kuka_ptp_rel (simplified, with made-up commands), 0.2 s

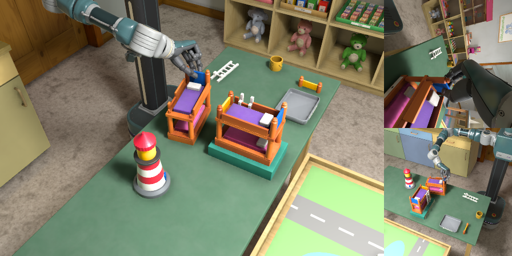R joints 79 92 -90 97 142 -64 -131, 446 -360 154, 53 22 -82, -30 95 6, 6, tips 14 34 124, 24 54 126, 4 54 126, -10 43 55, -22 42 51. Torso joints 625. Base. Camera 999 -1113 832, -43 56 -70, 81 58 -3

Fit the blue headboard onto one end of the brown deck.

PTP_REL {A1 1.27, A2 0.03, A3 2.14, A4 0.73, A5 -1.01, A6 -1.59, A7 3.37}
GRIP(19.4)
SET_thumb({thumb_x 0.5, thumb_y -6.6, thumb_z 0.0})
SET_index({index_x 0.6, index_y 9.7, index_z 0.1})
SET_middle({middle_x 0.0, middle_y 9.9, middle_z 0.1})
SET_ring({ring_x 0.3, ring_y -0.4, ring_z 1.3})
